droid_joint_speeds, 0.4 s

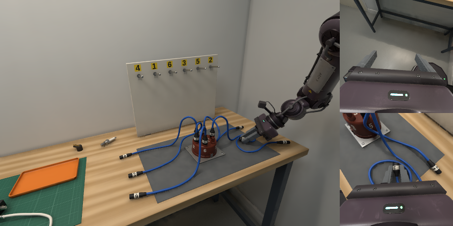R joints 131 35 118 98 67 -5 -53, 419 -591 839, 71 5 -71, 16 -98 10, 19. L joints 105 121 -76 140 -69 18 -94, 369 354 982, 61 -30 -73, -50 -86 -7, 110. Torso joints 600. Camera 463 91 1246, 37 -84 -40, -92 -38 -6

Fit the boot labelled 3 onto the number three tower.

[0.15, -0.18, -0.19, 0.08, 0.10, 0.10, 0.11, 1.00, 0.00, 0.00, 0.00, 0.00, 0.00, 0.00, 0.00, 0.00, 0.000]
